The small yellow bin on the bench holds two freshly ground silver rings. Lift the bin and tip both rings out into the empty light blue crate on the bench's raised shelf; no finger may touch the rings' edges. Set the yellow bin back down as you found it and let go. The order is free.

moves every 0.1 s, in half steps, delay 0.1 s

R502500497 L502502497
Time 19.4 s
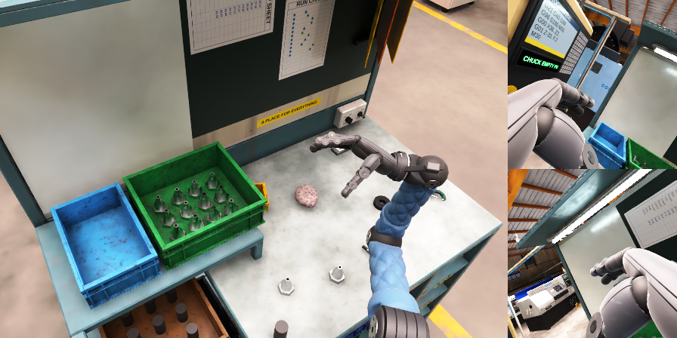C547 R548653397412522458453457577096t517487622i529606624m506607625r482607621e599732404 L471676267513527595595526480096t517513622i529394624m506393625r482393621e484742186

Rt500499499i500502499
Rt500492497i501509496m500505498r500502499
Rt500485493i502517490m500514492r499509495
Rt500480488i502521486m500516489r498515490
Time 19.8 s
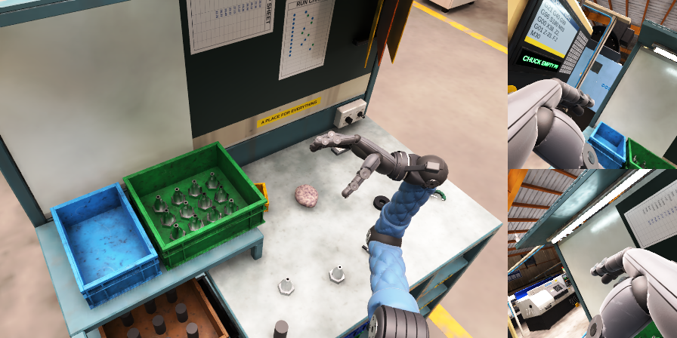C547 R548653397412522458452457577096t517483620i529610622m506610623r482608620e599732405 L471676267513528595595526480096t517513622i529394624m506393625r482393621e484742186

Rt500484488i502516488m500515488r498517488
Ri501509490m500509492
Rt500496495m500508493r499508494
Rm500505496r499506495
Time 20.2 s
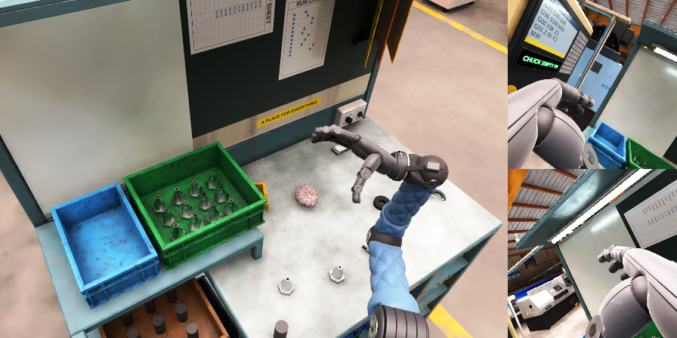C547 R548653397412522458453457577096t517465608i532628608m506627610r480626608e599732405 L471676267513528595595526480096t517513622i529394624m506393625r482393621e484742186

Rt501500500i500499501m500501500r500502498
R499516507500502497500t500505504i499495504m500496504r501494504
R496540522501506493500m500495504r501494505
R492562537500510487500t500504504i499495504m500495504
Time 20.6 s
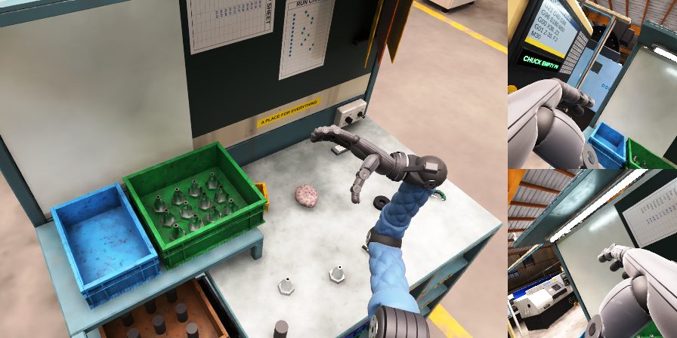C547 R548656399412523459453458578096t517466609i531626609m506628610r480626608e599733404 L471676267513528595595526480096t517513622i529394624m506393625r482393621e484742186

R489576544499512484500t500504504i500496503m500495504r500496503
R488580549499514484500t500504504i500496503m500495504
R488580551499514484500i501500500m500499500
R488580551499514484500t500508505i500497502m500498500r500499501
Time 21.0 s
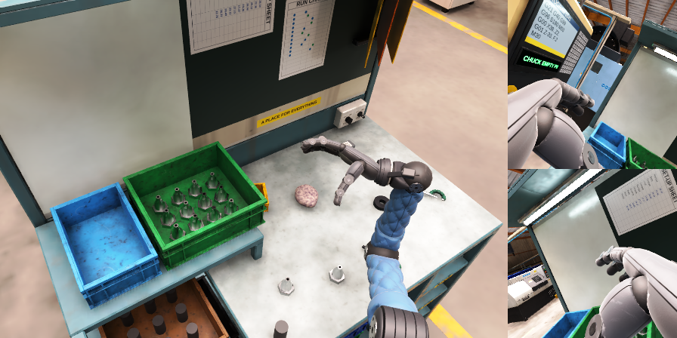C547 R545673410411533467456464582096t517472614i531621613m506622615r481621612e599743400 L471676267513528595595526480096t517513622i529394624m506393625r482393621e484742186

R488580551498514483500t500500501i500499502m500499501
R489580550498514483500t500502500i500498501m500498501
R489580550499514484500t500495497m500500501
R486580550499514484500t500500499i500498501e516530472
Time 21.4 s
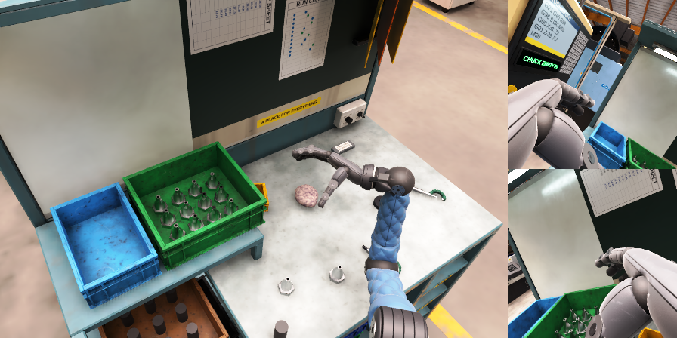C547 R542691422413543476461470587096t517474616i531620615m506621615r481621612e600753394 L471676267513528595595526480096t517513622i529394624m506393625r482393621e484742186

R486580550498514483500t500506503i500496502m500499500
R488580551499514482500t500512506i500493504m500497501
R488580551501514483500t500498499i500502499m500501500
R488580551499514484500t500495498i500503499m500501501
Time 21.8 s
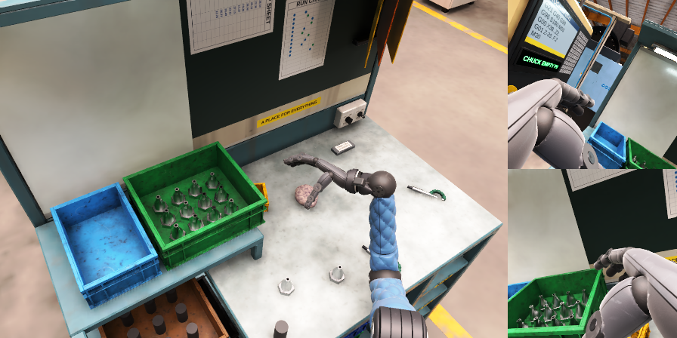C547 R538710435418554484466476591096t517480619i530615617m506619616r481621612e604758388 L471676267513528595595526480096t517513622i529394624m506393625r482393621e484742186

R488580551499516484500t500492496i501505498m500502500
R486580550499516484500
R486580550499514484500
R486580550499514484500
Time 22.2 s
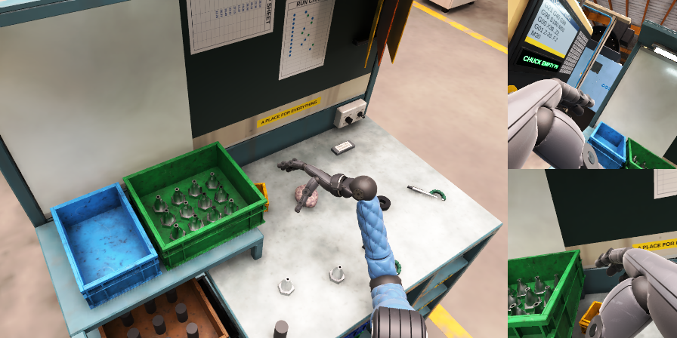C547 R535728447424564492474480595096t517473615i531620615m506621616r481621612e605762385 L471676267513528595595526480096t517513622i529394624m506393625r482393621e484742186

R486580550499514484500
R486580550498514483500
R487580553498514483500
R485578552499514484500
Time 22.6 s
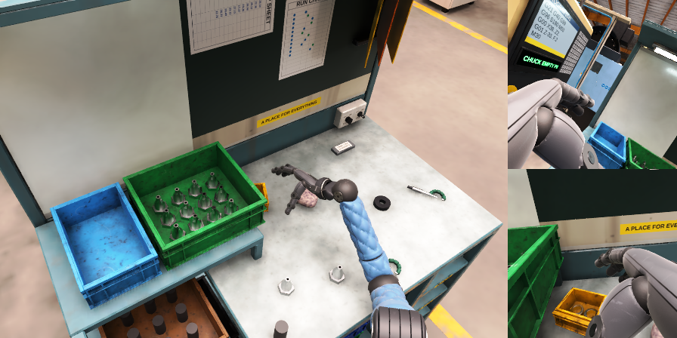C547 R532747460432573499481485597096t517473615i531620615m506621616r481621612e604763384 L471676267513528595595526480096t517513622i529394624m506393625r482393621e484742186

R486578550499516484500
R489568544501514486500
R490554535501510488500
R494532521501506493500
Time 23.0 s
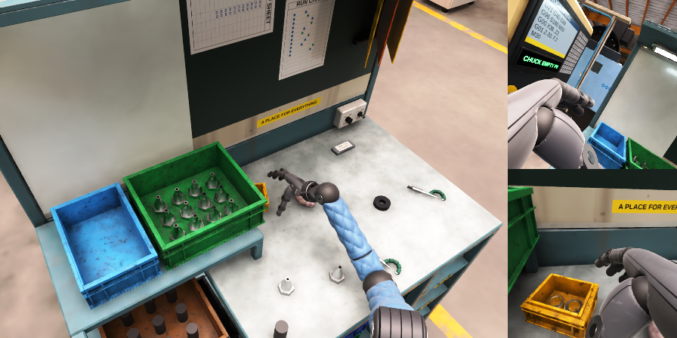C547 R529763471441581505489487599096t517473615i531620615m506621616r481621612e600763386 L471676267513528595595526480096t517513622i529394624m506393625r482393621e484742186

R498512506
hold
hold
R502498497
hold
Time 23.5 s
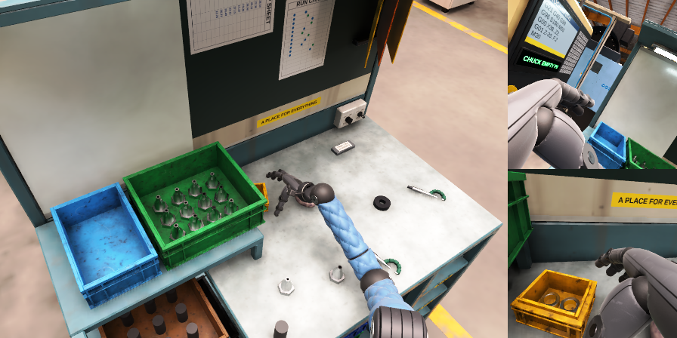C547 R528766473443582506491487599096t517473615i531620615m506621616r481621612e599762387 L471676267513528595595526480096t517513622i529394624m506393625r482393621e484742186

hold
R504500495
hold
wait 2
R502498497e512490507
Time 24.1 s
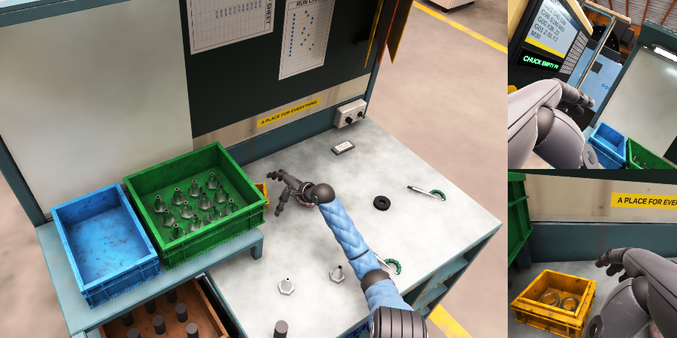C547 R528766473443582506491487599096t517473615i531620615m506621616r481621612e599762386 L471676267513528595595526480096t517513622i529394624m506393625r482393621e484742186

Re529478512
Re535470514
Re535466514
Re533464516
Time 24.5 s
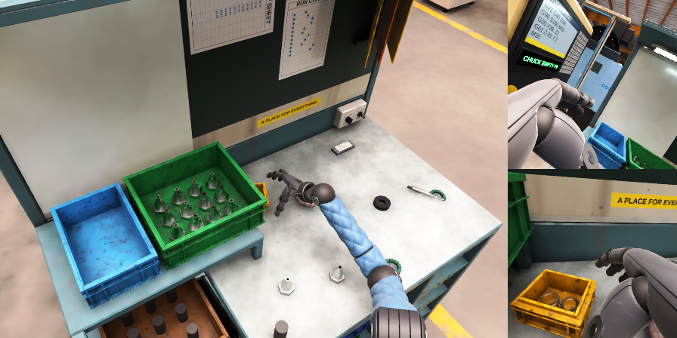C547 R529766473443582506491487599096t517473615i531620615m506621616r481621612e604759388 L471676267513528595595526480096t517513622i529394624m506393625r482393621e484742186

Re523472513
hold
hold
hold
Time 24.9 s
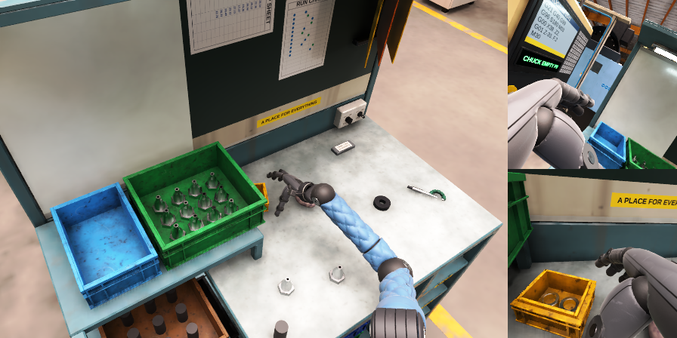C547 R529766473443582506491487599096t517473615i531620615m506621616r481621612e610753390 L471676267513528595595526480096t517513622i529394624m506393625r482393621e484742186

R482502514
R461508531502498501500
R453518532
R455530526503500500500
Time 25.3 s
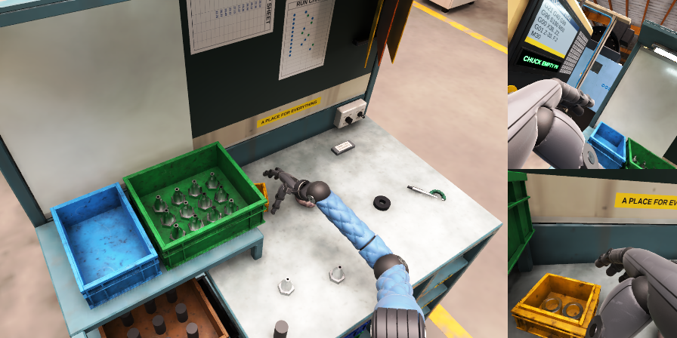C547 R524767476443582505490487599096t517473615i531620615m506621616r481621612e606751393 L471676267513528595595526480096t517513622i529394624m506393625r482393621e484742186

R459534517
R467536507
R475534503
R479532501
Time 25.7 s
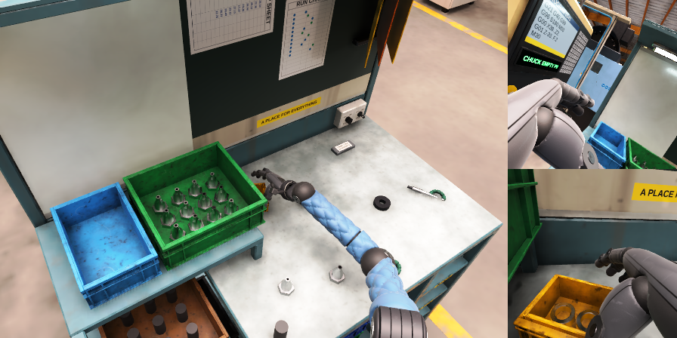C547 R515774481443582506490486598096t517473615i531620615m506621616r481621612e597750396 L471676267513528595595526480096t517513622i529394624m506393625r482393621e484742186

R483524499
R488518499
R494510498
hold
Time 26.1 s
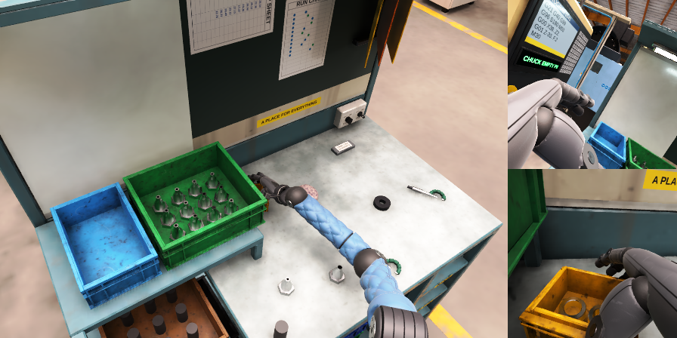C547 R510780482443582506490486598096t517473615i531620615m506621616r481621612e593752396 L471676267513528595595526480096t517513622i529394624m506393625r482393621e484742186

hold
Rt500503501i500496503m500496502
Rt500505501i499493504m500494503
Rt500505501i499493504m500494503
Rt500505502i499493504m500495503
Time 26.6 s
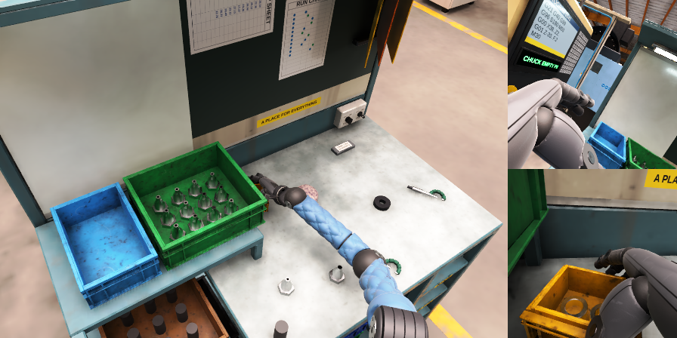C547 R510780482443582506490485598096t517476616i530617617m506618618r481621612e593752396 L471676267513528595595526480096t517513622i529394624m506393625r482393621e484742186

Rt500505503m500496503
Ri499495503m500496503
Rt500502501i500500499m500496503
Rt500495498m500495503
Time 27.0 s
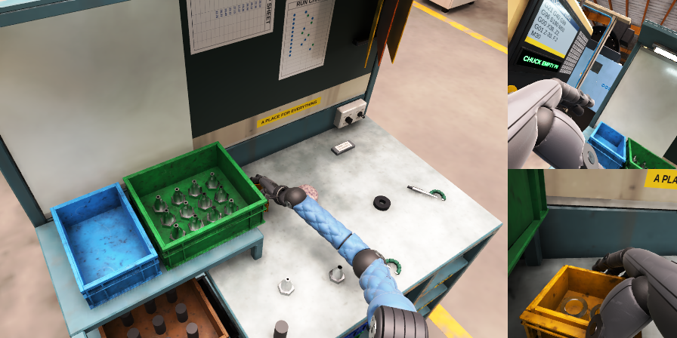C547 R510780482443582506490485598096t517481619i530612621m506613622r481621612e593752396 L471676267513528595595526480096t517513622i529394624m506393625r482393621e484742186

Rt500494497i500500499m500495502
Ri500502499m500494501
Ri500503499m500495501
Rm500495500
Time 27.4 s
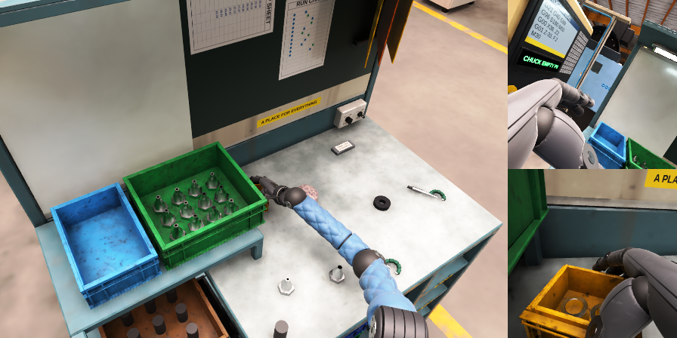C547 R510780482443582506490486598096t517477617i530612620m506606624r481621612e593752396 L471676267513528595595526480096t517513622i529394624m506393625r482393621e484742186

Rm500495500
Rt499500500m500501500
Rt500510504i500494502m500498500r500499501
Rt500522507i499488504m500494501r500497501
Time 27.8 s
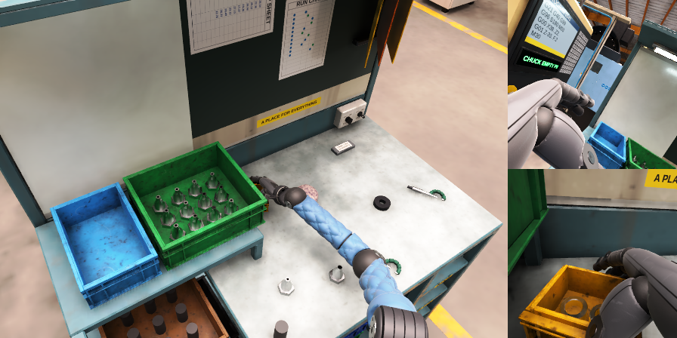C547 R510780482443582506490486598096t517477617i530614619m506603625r481621612e593752396 L471676267513528595595526480096t517513622i529394624m506393625r482393621e484742186

Rt500519506
Rt500514503i500492503m500492500r500497502
Ri500491503m500490500r500498501
Rt500510502i500490503m500489500r500498501
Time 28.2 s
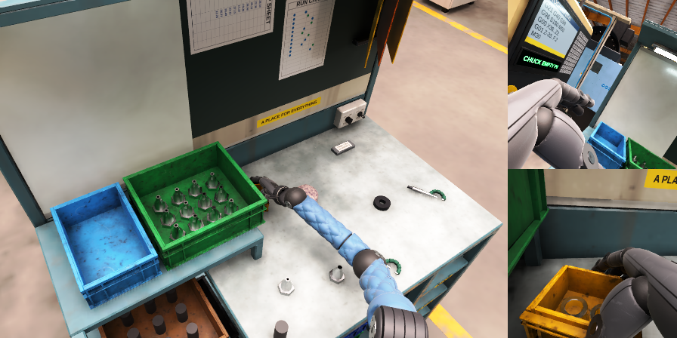C547 R510780482443582507490485598096t517491621i529607621m506601625r481618614e593752396 L471676267513528595595526480096t517513622i529394624m506393625r482393621e484742186

Rt500511502i500489503m500489500r500497502
Rt500513503i500489504m500489500r500498501
hold
R502500497t500515503i500488504m500488500r500497501
R504492498t500516503i500486504r500498501
R507480501t500517503i499485504m500488500r499499501
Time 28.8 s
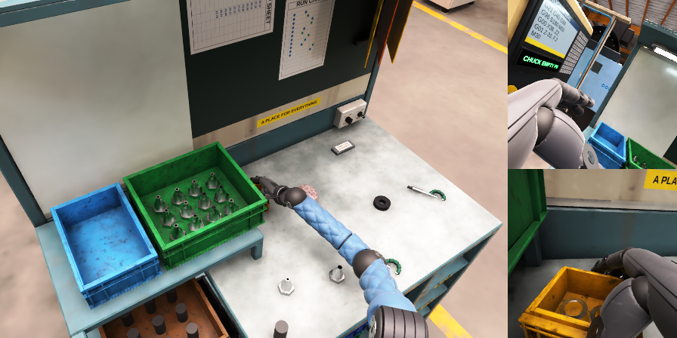C547 R510780482443582507490485598096t517491622i529607622m506600625r481615615e593752396 L471676267513528595595526480096t517513622i529394624m506393625r482393621e484742186

R516466505t500518503i500485504m500488500r499499501
R524456511t501520503i500485503r499498501
R532448514t502524504i499484504m500483499r500499501e518468516
R535442517t503526504i499484504r500499501
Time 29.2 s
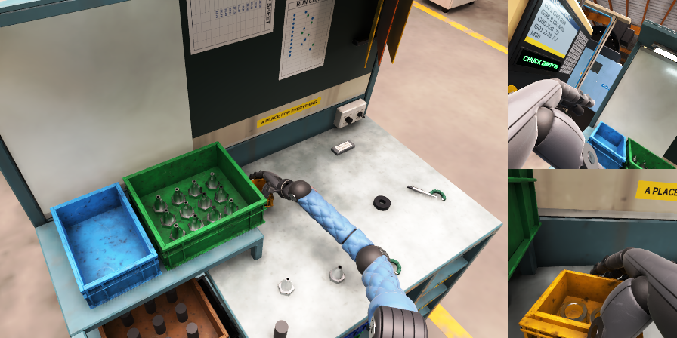C547 R514773484443582506490486598094t515491622i529603623m506599625r481614616e595749397 L471676267513528595595526480096t517513622i529394624m506393625r482393621e484742186

R532438514
R527442511i499483504r500498501
R516464505
hold
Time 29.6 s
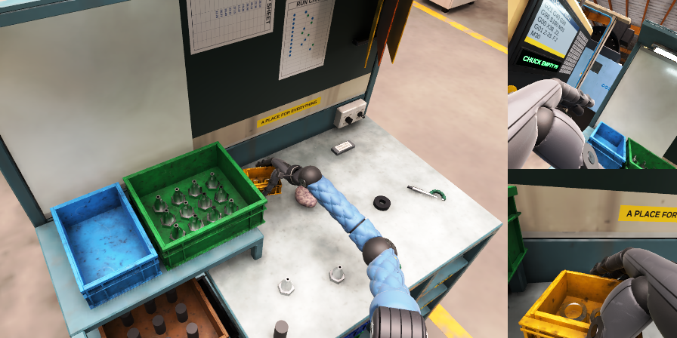C547 R520761488443582506490485598095t516491622i529605624m506599625r481614616e598743400 L471676267513528595595526480096t517513622i529394624m506393625r482393621e484742186

hold
Rt502525503i499482504m500483499r500498501
R502496497 L502500497
R502488497e491496498 L504492495e502488494
R502476497e485490496 L504478495e505472486
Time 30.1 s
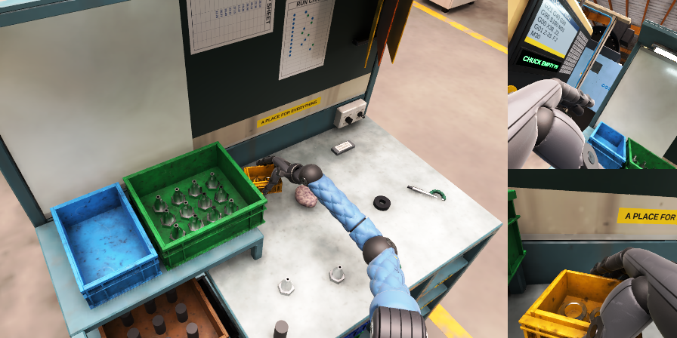C547 R520760488443582506490486598095t517491622i529605624m506599625r481613617e599742401 L471676267513528595595526480096t517513622i529394624m506393625r482393621e484742186

R504462495t500524503i499482504m500482499r500497501e484478495 L504466495e508458486
R504452495i500482504r500497501e484470498 L504456495e507450488
R502446497i500482504r500497501e483464499 L504450495e503444490
R502452497i500482504r499498501e486464499 L502454497e503448492
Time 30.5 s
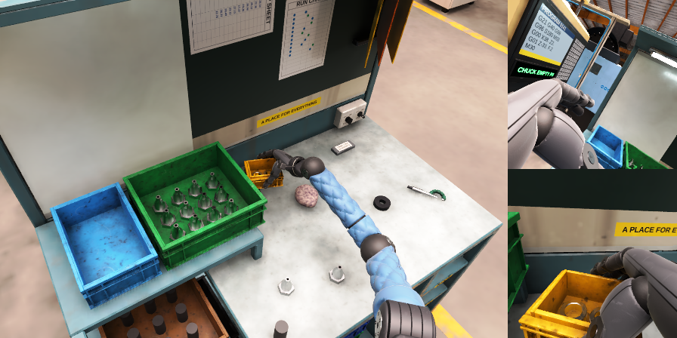C547 R520751488443582506490485598095t517491622i529605624m506599625r481613617e596738400 L472667267513528595595526480096t517513622i529394624m506393625r482393621e485733182

R502458497i500482504r499499501e488464499 L501460496e506456495
R501462496i500482504r499498501e490464497 L501464496e506460495
R501460496i500482504r500497501e488464499 L501462496e506458495
R502460497t499523503i500483504r500496502e488464499 L501464496e506460495
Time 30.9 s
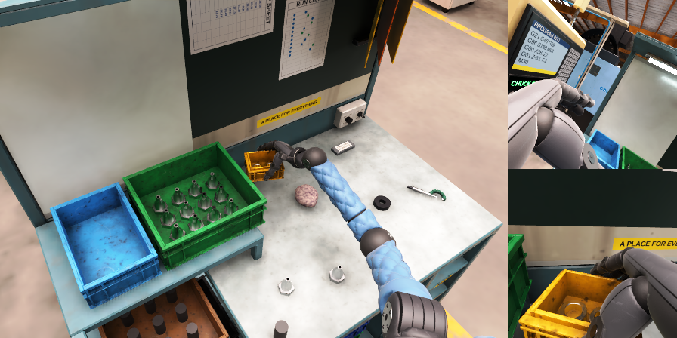C547 R520742488443582506490486598095t517491622i529605624m506599625r481613617e594731399 L472657267513528595595526480096t517513622i529394624m506393625r482393621e486722180

R502460497i500483504r499497501e488464499 L502464497e505458496
R502460497i500483504r499498501e488464499 L502464497e505460496
R502462497i500483504r499497501e487464497 L501466496e506460495
R501472496i500483504r499498501e486468495 L501476496e512468491
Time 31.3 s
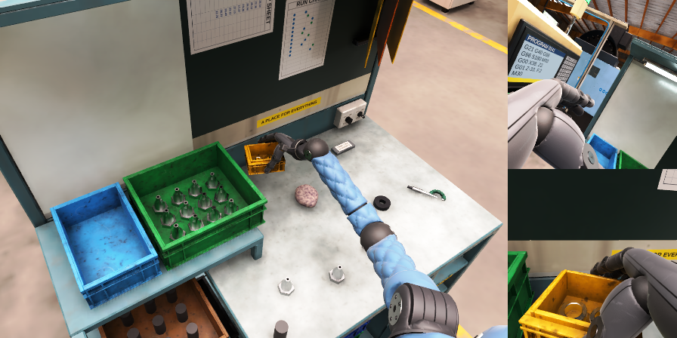C547 R520733488443582506490486598095t517491622i529605624m506599625r481612617e592723398 L472648267513528595595526480096t517513622i529394624m506393625r482393621e488713179

R501486496i500483504m500481499r499498501e486484495 L501488496e509480492
Ri500483504r499498501e488498499
Ri500483504r499497502
R502496497t499522503i500483504r499497502 L502500497
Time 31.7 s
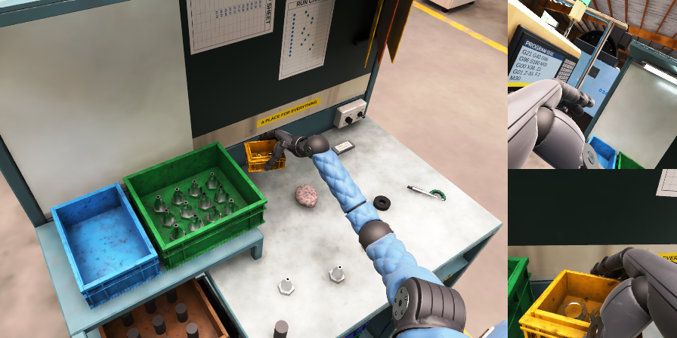C547 R520731488443582506490486598095t517491622i529605624m506599625r481613617e590720397 L471646267513528595595526480096t517513622i529394623m506393625r482393621e490708176

Ri500483504r499496502
Ri500483504r499495502
R498476493500492500500i500484504r499494502
R491446488500484500500i500484504r499495502
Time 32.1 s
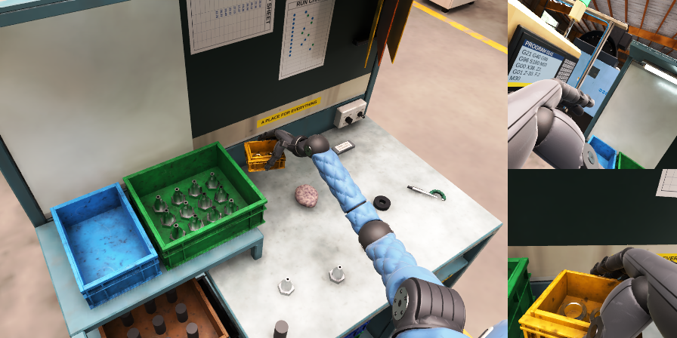C547 R520730488443582506489486598095t517491622i529605624m506599625r481613617e590720397 L471646267513528595595526480096t517513622i529394624m506393625r482393621e489708176

R476424479502478501500i501484504r499496502
R459420468502472501500i501483504r499497502
R442430458500472500500i501483504r499496502
R431446449499474502500i501484504r499494502
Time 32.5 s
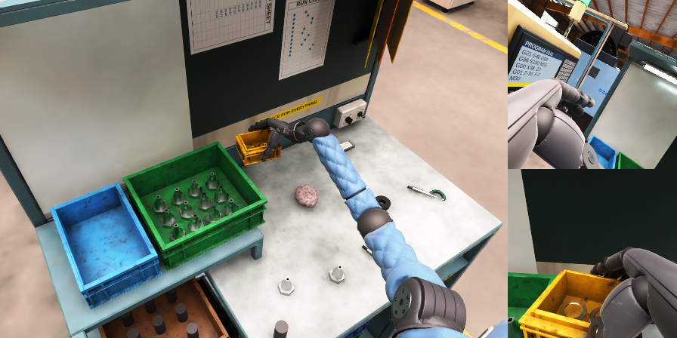C547 R512715483443582496472485595095t517491622i529605624m506599625r481613617e588712401 L471646267513528595595526480096t517513622i529394623m506393625r482393621e489708176

R422462444499474502500i501484504r499494503
R418470442500476500500i501484504r499495502
R417478441500478500500i501484504r499495502
R415484440500478503500i501484504m500481500r499494502
